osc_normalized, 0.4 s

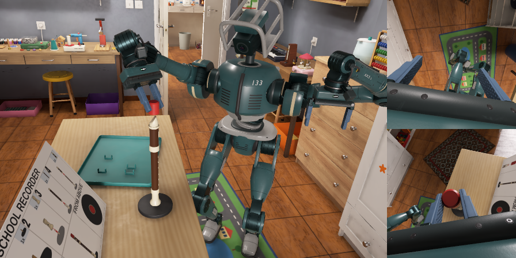R 614 -141 377, 28 58 -76, 90 -44 -1, 32. L 300 338 293, 0 0 -100, 27 -96 0, 110. Base. Camera 1323 271 718, -83 -33 -45, -39 92 4

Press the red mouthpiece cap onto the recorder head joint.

[0.003, -0.004, -0.033, -0.017, 0.013, 0.000, 1.00, 0.000, 0.000, 0.000, 0.000, 0.000, 0.000, -1.00, 0.000, 0.000, 0.000]
